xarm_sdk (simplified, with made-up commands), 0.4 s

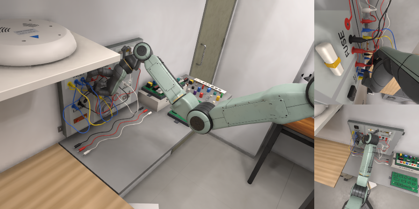R 568 600 287, -2 100 -6, -9 -6 -99, 0, tips 22 42 129, 25 67 131, 8 53 80, -13 50 71. Base. Camera -302 610 790, 78 -29 -55, -26 -96 13
arm.set_servo_cartesian([567.9, 599.7, 287.4, -93.2, 5.3, 1.1])
arm.set_gripper_position(0)
arm.move_thumb(21.8, 42.0, 129.0)
arm.move_index(24.8, 66.7, 131.3)
arm.move_middle(8.0, 52.5, 79.6)
arm.move_ring(-13.5, 49.7, 71.2)
base.move(0.0, 0.0, 0.0)

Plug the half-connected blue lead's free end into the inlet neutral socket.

arm.set_servo_cartesian([573.0, 598.0, 288.2, -93.2, 5.3, 1.1])
arm.set_gripper_position(1)
arm.move_thumb(22.2, 45.4, 127.7)
arm.move_index(24.7, 63.5, 129.9)
arm.move_middle(8.0, 52.9, 79.0)
arm.move_ring(-13.5, 50.5, 70.5)
